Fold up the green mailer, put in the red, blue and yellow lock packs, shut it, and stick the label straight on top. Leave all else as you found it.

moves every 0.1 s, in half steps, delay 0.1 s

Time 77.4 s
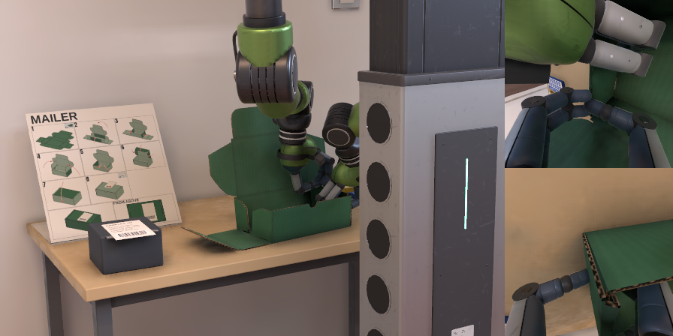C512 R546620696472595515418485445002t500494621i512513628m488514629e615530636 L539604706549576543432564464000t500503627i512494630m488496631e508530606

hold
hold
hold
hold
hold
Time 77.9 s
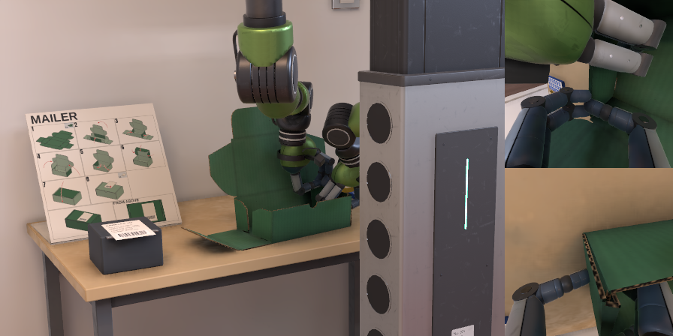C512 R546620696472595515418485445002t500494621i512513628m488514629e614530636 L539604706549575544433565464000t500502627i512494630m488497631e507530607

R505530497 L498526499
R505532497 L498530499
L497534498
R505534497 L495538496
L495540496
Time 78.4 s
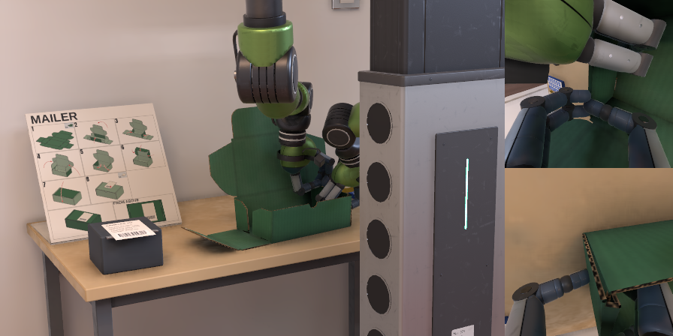C512 R546620696472595515418485445002t500494621i512513628m488514629e614530636 L538604706549575544433565464000t500502626i512494629m488496630e507530607

R505536497 L495544496
L495546496
R505536497 L495546496
L495546496
L495546496
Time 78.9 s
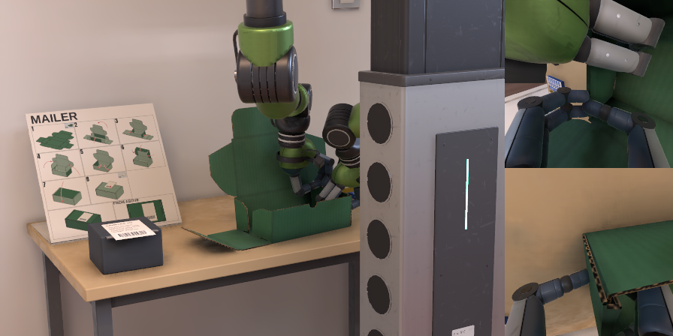C512 R546620696472595516418485445002t500494621i512513628m488514629e614530637 L538605706549575544433565465000t500500626i512492629m488494630e507530607

hold
R498504506500500500500 L498504506500500500500
hold
hold
L498508506
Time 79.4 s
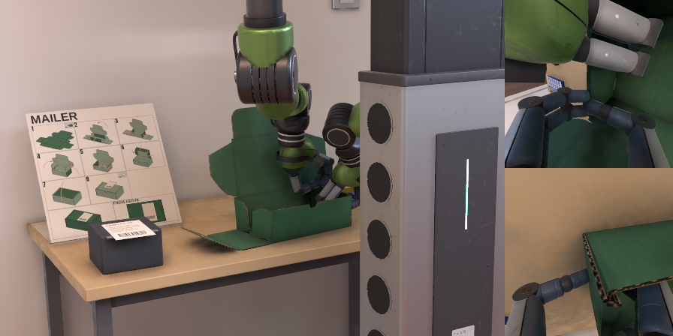C512 R546620696471595515418484444002t500494622i512513629m488514629e615531636 L538604706550575544433565465000t500501627i512493630m488495631e507531606

hold
L499508502t500500501i500507500m500504499
L500498500t500511509i500497505m500493506
L500484500499500502500t500533517i500467517m500470515
L502474497498500503500t500552518i500452516m500453515
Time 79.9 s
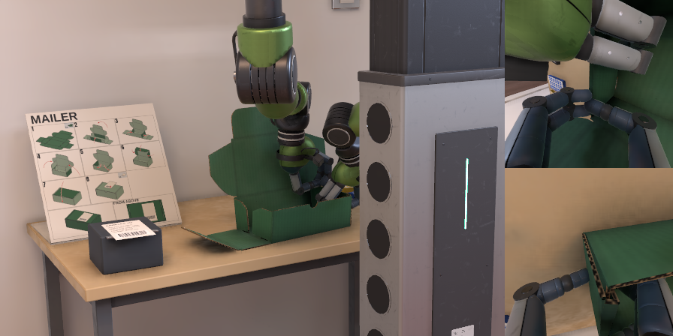C512 R546620696471595516418484444002t500494623i512513630m488514630e615531636 L538603707550575544433565465000t500503629i512495632m488496632e507531606

L505470494499498504500t500555514i500455509m500456509
L503486493t500556506i500468501m500467502
Lt500559497m500481499
L492516491496500502500t500562491
Lt500563487
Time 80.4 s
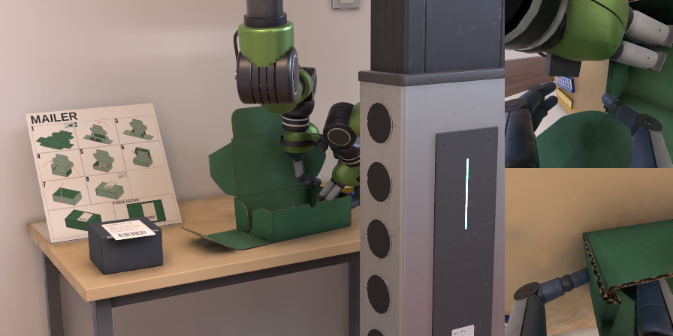C512 R546620696471594516418484444002t500495623i512513630m488514630e615530636 L541596707549575545433565465069t500529646i512442647m488444647e507531605

Lt500562486
hold
L484532485
hold
hold
hold
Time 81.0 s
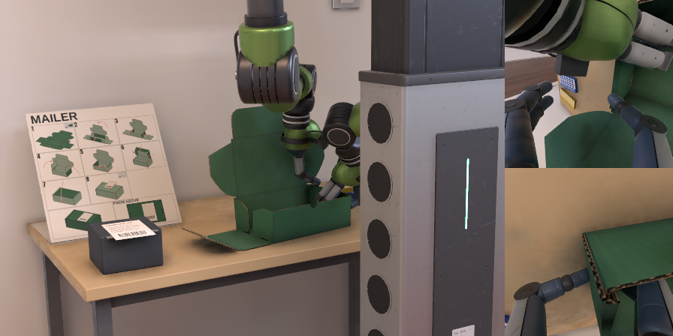C512 R546620696471594516419484444002t500495623i512513630m488514631e615531636 L541594708550574545433566466080t500537647i512440647m488440647e507531605

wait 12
Rm500484490
hold
hold
R497508500497496495500t500505498i500491496m500490495 L459534475
R493508499495494493500t500501500i500499500m500499500 L438532466492498507500
R494504498493492497500t500499500i500501500m500501500 L423524452490498513500
R497500498493494502500t500497500i500503500m500501500 L433494459494498513500t500512496
R496496499496498502500t500496501i500504500m500502500 L446472452489496520500t500480508
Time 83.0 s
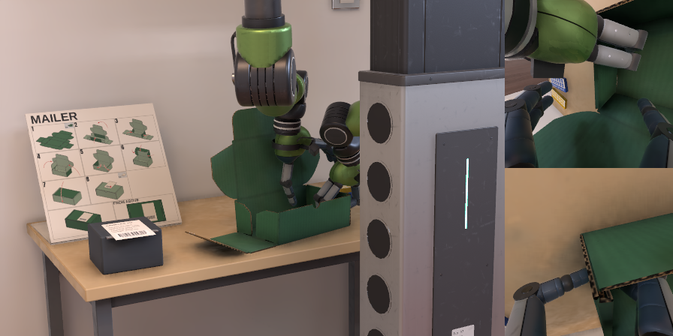C512 R545620696473595513420485442004t500494623i512514630m488516631e614531637 L534598703548577543432563463126t500586637i512440647m488440647e506531602

R494492501500500500500t500491503i500507500m500506500 L454466445487496523500t500474510
R493490502501502496500t500479505i500515500m500515499 L458462443486496524500t500482506
R492492504502502494500t500471513i500521509m500522508 L457466442485496522500
R491494505503502493500t500470519i500524515m500521514 L454470445485496519500t500496501
R491496505503502493500t500474516i500518513m500521514 L451476443486498514500
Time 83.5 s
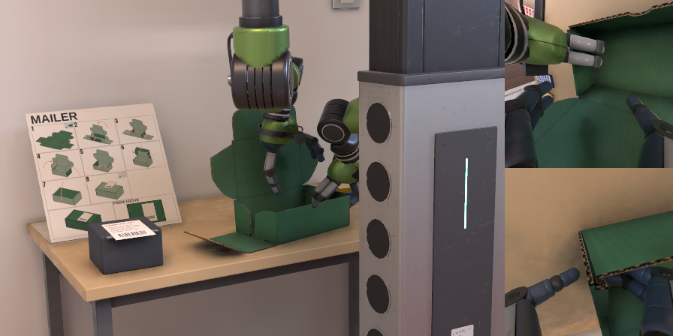C512 R544619696473596511420484442036t500475629i512528632m488529632e613531637 L523592693535586537424549457107t500564645i512440647m488440647e505531595

R493496505505502494500m500513508 L449482442486498512500
R496500505505502494500t500488504i500507503 L448486440487500507500
R498504503505502494500t500490502 L448490443486500504500
R496504505504502495500t500491501 L448490443486500504500
R496502505504502495500 L448492443485498503500
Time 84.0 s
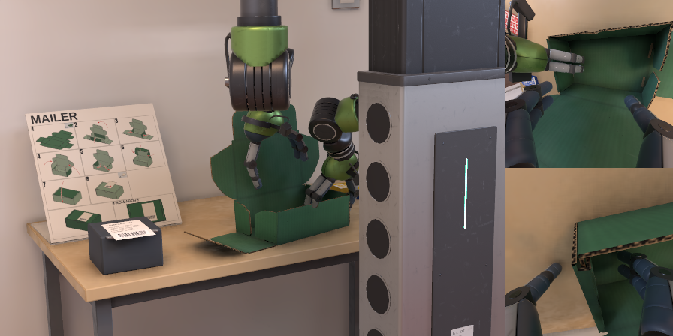C512 R542617698479596515418491443082t500450645i512549646m488550646e610531639 L513588682528591529422539452106t500562645i512440647m488440647e505531588

R496502505505502497500 L447492442485498503500
R498500503505502497500 L445494444488500503500
R498498503507502495500t500501500 L442496444489500501500
R498498503t500504500 L440504447494500498500
R496498505505502494500 L437512450497500495500
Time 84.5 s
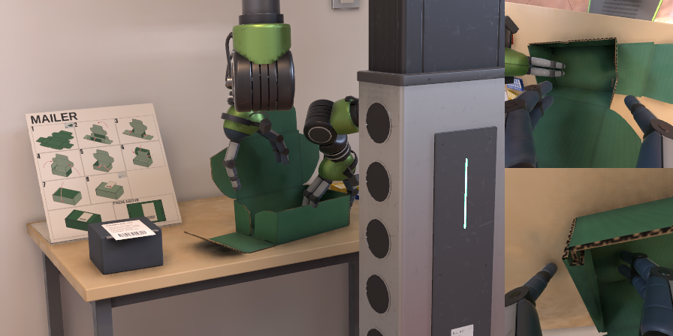C512 R542617699482597519417496444089t500444646i512550646m488550646e608531641 L502586670527594521421534448105t500562645i512440647m488440647e506531582

R496498505505502494500 L437520457502500491500
R495498503507502495500 L436526462506500489500
R495502503507502495500 L433532465510500487500
R495506503507502495500 L435536466510500487500
R496510502 L437540467509498489500
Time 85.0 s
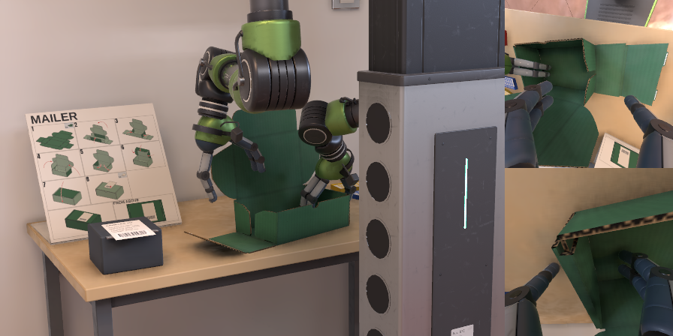C512 R541617700486596522417500445085t500448646i512550646m488550646e606531642 L489590662533592522424540449105t500562645i512440647m488440647e511530577

R496516499504502495500 L442546469506498492500
R496522499 L450554473
R496526499i500501502 L460560476502500497500
L474546484
Ri500504503
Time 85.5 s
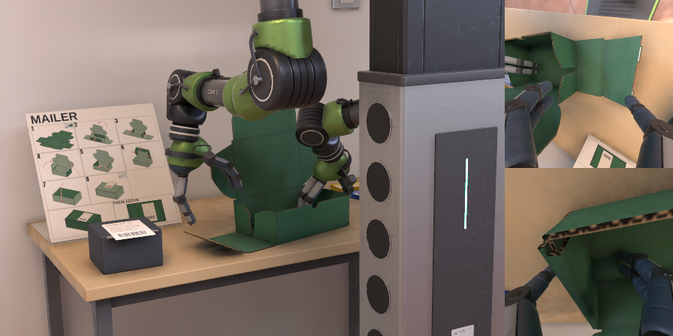C512 R539617699486596523417501445084t500448646i512548644m488550646e604531643 L478599656539588526427547451105t500562645i512440647m488440647e515529578

Ri500506504
hold
Ri500508504
hold
Ri500509504 L503512493501496498500
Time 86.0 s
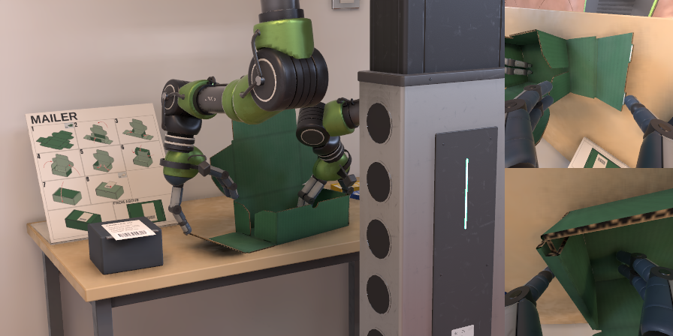C512 R539617699485596522417500445083t500448646i512546645m488550646e605531643 L477603654539588526427547451105t500562645i512440647m488440647e515530579

Ri500510503 L510532472504486495500
Ri500511503 L525546469509482489500
Ri500512503 L540544486514482483500
Ri500513502 L548516507515488481500
Ri500514502 L541478520512494484500
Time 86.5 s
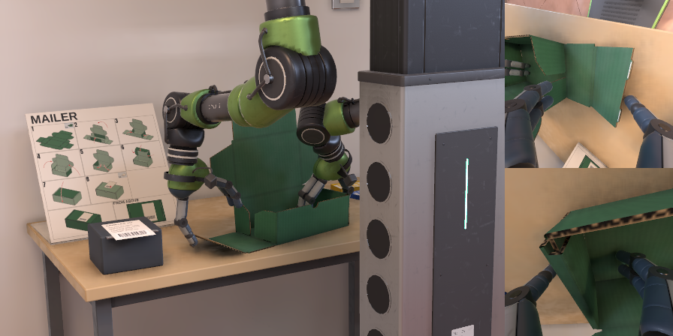C512 R539617699485596522417499445084t500448646i512547646m488551646e605531642 L480608651541585533433552447105t500562645i512440647m488440647e518529576

L533446523509498489500
Ri500515501 L532428528507500491500
Ri500516501 L535426533506500492500
L541430535505500491500
Ri500517501 L544436541505500491500
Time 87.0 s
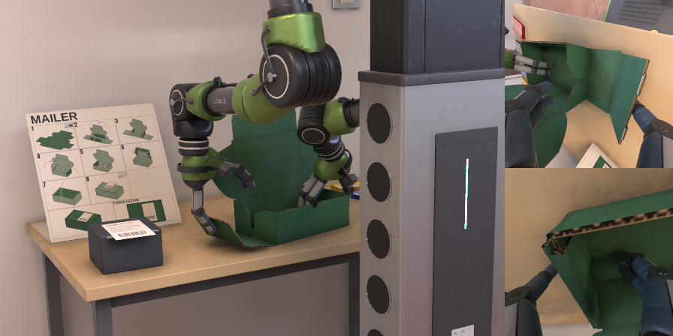C512 R540617699485596522417499445084t500448646i512547647m488551646e605531642 L488599655546579540439561450106t500562645i512440647m488440647e519528572

Ri500518500 L551442546506500489500
L555450549507500491500
Ri500519500 L560460553509500489500
Ri500519500 L533476529509502489500t500498501
Ri500520500 L482496488510502487500
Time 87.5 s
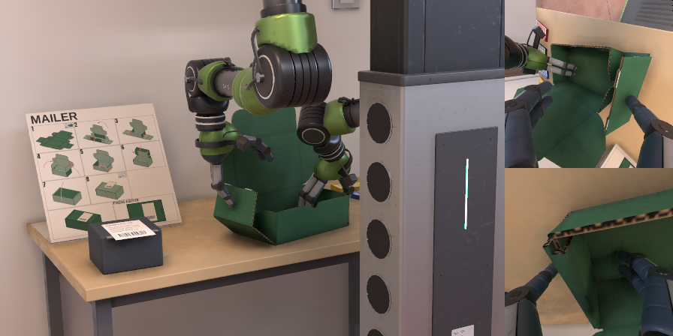C512 R540617700485596522417499445084t500448646i512548647m488550646e605531642 L498588664550575543442566452107t500563645i512440647m488440647e516528571

L435524450510500487500t500498501
Ri500521499 L413556433511500486500
L428588445512500484500t500498500
Ri500521499 L464610474514500483500
Ri500522499 L499598502512500484500t500499500
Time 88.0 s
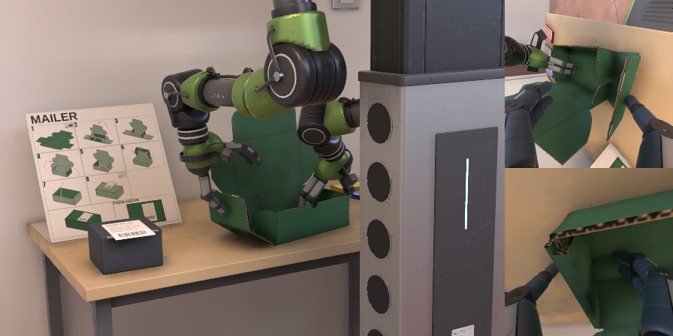C512 R540617700485596522417499445084t500448646i512548647m488550646e605531642 L490593657557567548449575458105t500562646i512440647m488440647e522528574

L521554519510500487500
Ri500522499 L524506524510498487500t500501500
Ri500523498 L524472522511498486500t500501500
L522458520515498481500
L524456522520500475500
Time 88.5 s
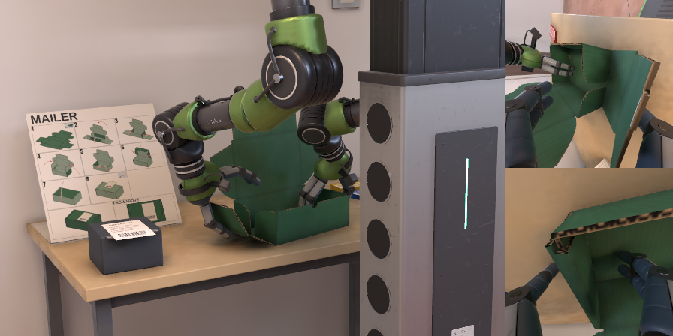C512 R540617700485596522417499445085t500448646i512549647m488550646e605531642 L493602659564556553457583464105t500562646i512440647m488440647e521529577

Ri500524498 L529464528522500472500
R496526499 L535476533525500469500t500499500
L532486531521500473500
L521494522t500498500
hold
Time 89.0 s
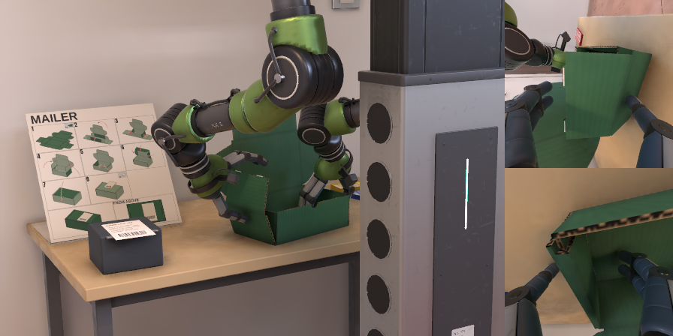C512 R540617700485596522417500445085t500448646i512549646m488550646e605531642 L499595664571536560472593477107t500563645i512440647m488440647e521529578

Ri500525497
L500502503501500498500
Lt500498501
L499502502t500494501i500504500m500504500
R493526499502500488500 L494510498502500497500t500494500m500505500
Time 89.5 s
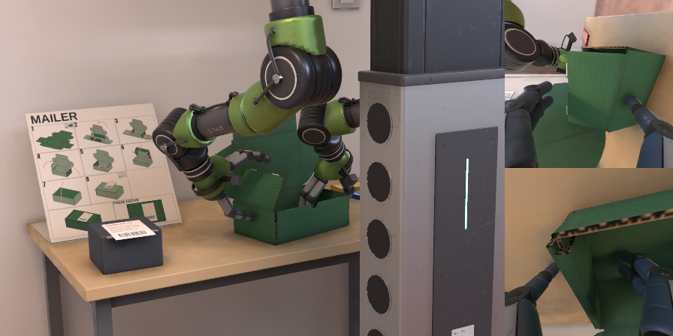C512 R540617700485596522417500445085t500448646i512549646m488551646e605531642 L501594666573532561476595480106t500563645i512440647m488440647e520529578

R492526501498498486500 L491516495i500504500m500505500
R490526500492496484500 L490518497502500497500t500495500i500504500m500505500
R492524501491496483500 L491516498t500494500i500504500m500505500
R493524499491496480500 L494512498t500494500i500505500m500505500
R493522499491496480500i500518499 L496510499501500498500t500494500i500505500m500505500
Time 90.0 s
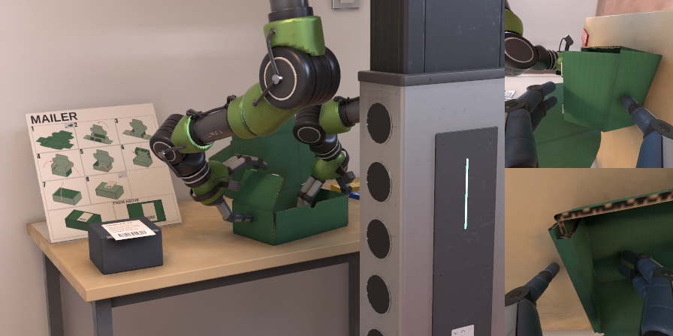C512 R539617700488598516418500442088t500448646i512555645m488550646e602531644 L499596665573530561477595481093t500556645i512445647m488446647e520529580

R494520498492496481500i500512500 L498510499t500494500i500505500m500505500
R494518498491494483500i500507501 L500510500t500494501i500505500m500505500
R495518496492494481500i500502501 L507514501498500509500t500494500i500505500m500505500
R495518496492494481500i500499501 L516520502492500519500t500494499i500505500m500505499
R495518496491494480500i500496502 L527522504483500535500t500494497i500505499m500505497
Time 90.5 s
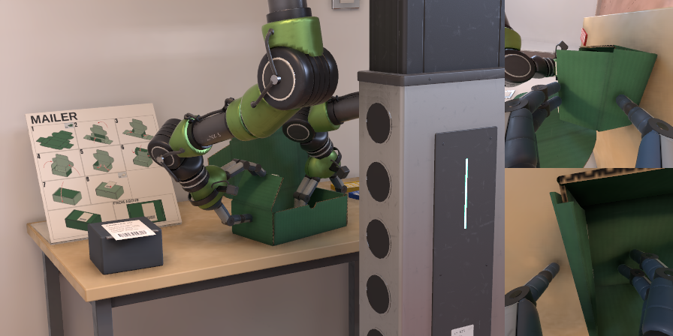C512 R537618701495600506421500439092t500448646i512565646m488550646e596531647 L499598665573531561476595481078t500548645i512452647m488453646e519529580

R497518498491494483500i500494502m500502501 L533522506473498547500t500494493i500505497m500505495
R500518497494496485500i500492501 L535520507466496555500t500495493i500505495m500505493
Ri500491501m500505502 L534520509464496561500t500495493i500506493m500505493
Ri500489501m500506502 L528522507463494562500t500500501i500506493m500504493
Ri500488500m500507502 L523526506463494565500i500506493m500504493
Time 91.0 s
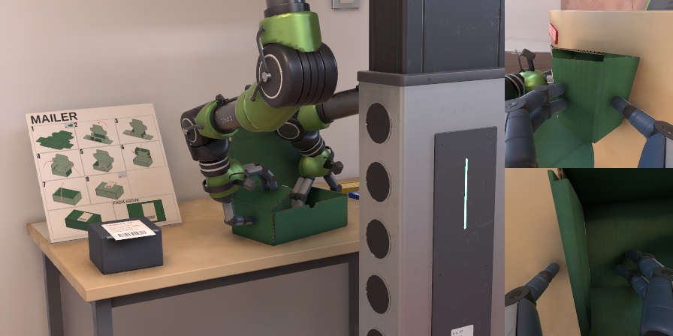C512 R536618701502600498423500436088t500448646i512560647m488546645e591530650 L504604665558562553450578464062t500540637i512459642m488462639e517527570

Ri500488500m500509502 L519536505464492564500i500500502m500504493
Ri500488500m500510502 L515542504468492559500m500505495
Ri500490501m500511503 L509544502477492548500m500505497
Rm500511502 L504540498486494537500m500505500
R507518495m500512502 L499534494492496527500m500505500
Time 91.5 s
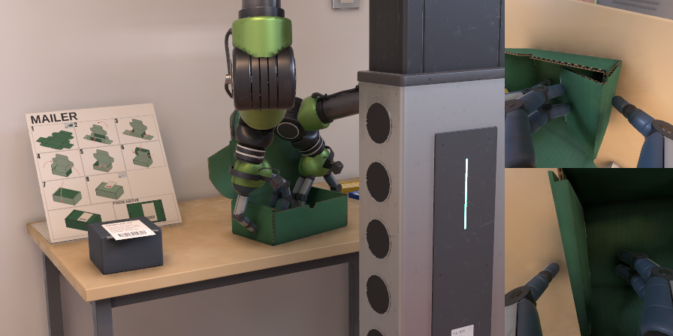C512 R536618701502600498423500436083t500448646i512550646m488547646e591530650 L507611665524590537427541446060t500541640i512459641m488469630e505529572

Rm500512501 L497528495496498517500t500494499i500505499m500502499
Ri500497500m500513501 L495524493500498513500m500501499
Ri500498500 L494520495503498510500t500495498i500504498
Ri500499500m500514501 L494514495504500508500i500502499m500501500
Ri500501500m500515501 L492510494505500507500t500499499
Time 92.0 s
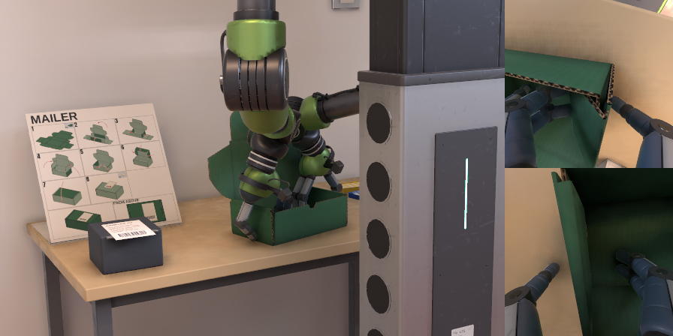C512 R536618701502600499423500436082t500448646i512547647m488547646e591530650 L506617664510593534423529443051t500536639i512464640m488471630e502529575

L492506494505500507500t500499499i500501499m500502500
Ri500503500m500516500 L494504495t500499499i500502499
Ri500503500 L494504495503500502500t500498499m500503499
Ri500503500 L495504496t500498499i500503499m500504499
Rm500513500 L494504498t500498498i500503498
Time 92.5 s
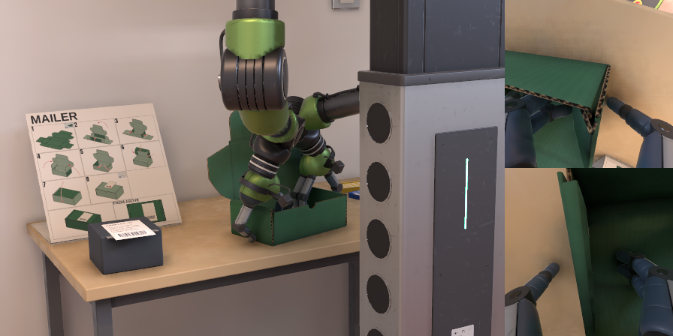C512 R536618701501600499423500436085t500448646i512549647m488551647e591530650 L505618663506593537422528444047t500533637i512465639m488472630e502529574

Ri500501500m500510500 Lm500503500
Rm500507500 L497504500t500498499m500503500
Rm500503500 L497504500t500497498i500502498m500504499
Rm500499501 Lt500496498i500503498
Ri500499500m500496501 L497504500t500496498i500503498m500504499
